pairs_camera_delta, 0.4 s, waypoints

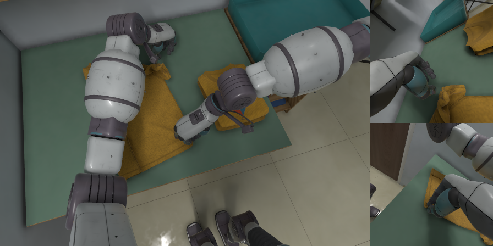R 17 54 723, -5 40 92, -95 28 -17, 0, tips 19 47 153, 27 63 155, 6 59 154. L -84 -270 830, -8 24 97, -66 71 -23, 22, tips 20 -37 152, 33 -79 156, 4 -79 155. Base. Camera 721, 2 -38 -93

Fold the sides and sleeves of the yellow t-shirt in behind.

R: position x=+0 y=+0 z=+0 grip=+1 thumb thumb_x=+5 thumb_y=+27 thumb_z=-11 index index_x=+1 index_y=-20 index_z=-9 middle middle_x=+1 middle_y=-7 middle_z=-4 | L: position x=-5 y=+10 z=-4 rotation rx=-2.3 ry=+1.5 rz=+2.4 grip=+17 thumb thumb_x=+0 thumb_y=+9 thumb_z=+0 index index_x=-2 index_y=-9 index_z=-1 middle middle_x=+1 middle_y=-7 middle_z=-1 | base forward=+0 left=+0 turn_left=+0.0
